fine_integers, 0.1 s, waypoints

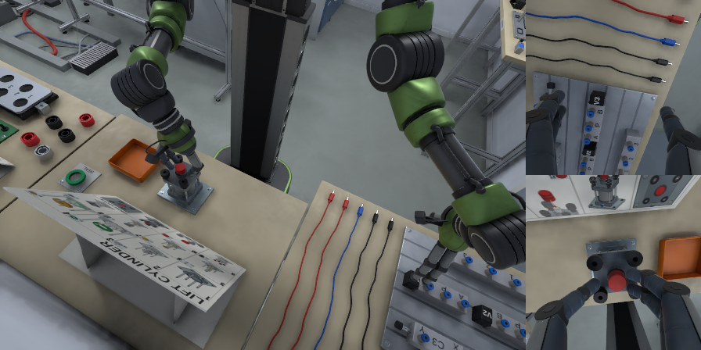R 471 -17 134, -1 -5 -100, -11 -99 5, 35, tips 0 -27 146, 12 25 146, -12 25 146. L 442 594 140, 0 0 -100, -100 0 0, 126, tips 0 75 145, 12 -74 147, -12 -74 147. Base. Camera 807 267 726, -56 -12 -82, -35 93 10
47053,-1666,13412,30869,-1667,-90,3532,0,-2693,14571,1151,2549,14627,-1152,2549,14627,44219,59389,13953,22199,-22187,1,12610,0,7519,14543,1152,-7410,14652,-1151,-7410,14652,0,0,0

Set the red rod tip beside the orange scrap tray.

47043,-1824,13252,30796,-1489,-12,1186,0,-1383,14517,1152,1398,14630,-1151,1398,14629,44181,59322,14023,22198,-22187,2,12610,0,7519,14542,1152,-7410,14652,-1151,-7410,14652,-32,-43,-1
